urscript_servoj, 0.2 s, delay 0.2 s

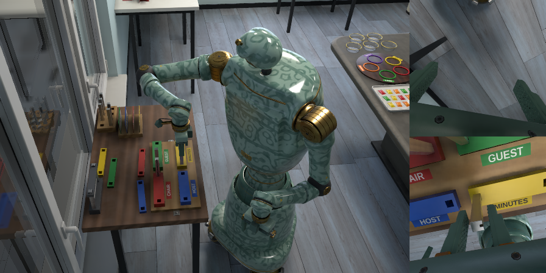R joints 86 47 -82 133 120 -116 -21, 368 -165 890, 0 0 -100, -57 -82 0, 28. L joints -3 9 -7 124 60 -139 76, 318 233 685, 0 0 -100, -18 98 0, 110. Torso joints 257. Base. Camera 1097 775 2029, -50 -55 -67, -75 66 2
servoj([1.5072, 0.8161, -1.4317, 2.3284, 2.0894, -2.0301, -0.3625]) # right
rq_move(189) # right
servoj([-0.0585, 0.1599, -0.1309, 2.1725, 1.0558, -2.4316, 1.3200]) # left
rq_move(0) # left
set_torso([0.257])
set_base([0.000, 0.000, 0.0000])

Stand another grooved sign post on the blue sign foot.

servoj([1.5338, 0.8144, -1.4305, 2.3320, 2.1187, -2.0358, -0.3530]) # right
servoj([-0.0589, 0.1609, -0.1312, 2.1716, 1.0547, -2.4290, 1.3186]) # left
set_base([0.000, 0.000, -0.0001])
